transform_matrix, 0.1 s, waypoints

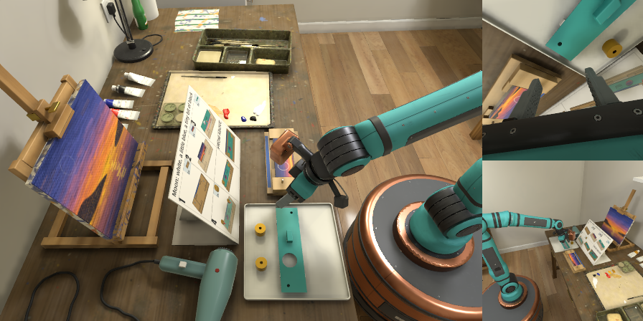R 625 -49 71, 36 -22 -91, 73 68 13, 66. Base. Camera 811 361 763, -10 -62 -78, -98 21 -4
matrix: -0.585 0.726 0.362 0.625 0.703 0.676 -0.219 -0.049 -0.404 0.126 -0.906 0.071; gripper: 0.066
base: 0.000 0.000 0.000

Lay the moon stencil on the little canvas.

matrix: -0.674 0.591 0.443 0.632 0.562 0.800 -0.212 -0.021 -0.479 0.106 -0.871 0.069
base: 0.001 -0.001 0.000
